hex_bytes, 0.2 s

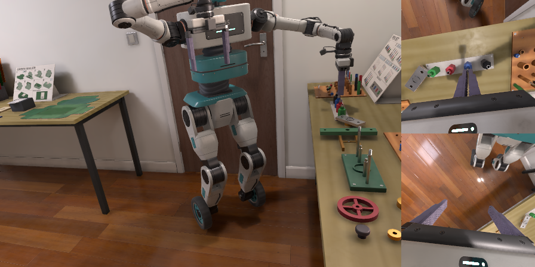R 14 188 1109, 0 100 0, 91 0 42, 128. L 617 442 1357, 0 100 0, 30 0 95, 5. Base. Camera 1264, -5 39 92, 99 13 0

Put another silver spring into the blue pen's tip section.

80080080080080080000080180082E800800800FF4800800800
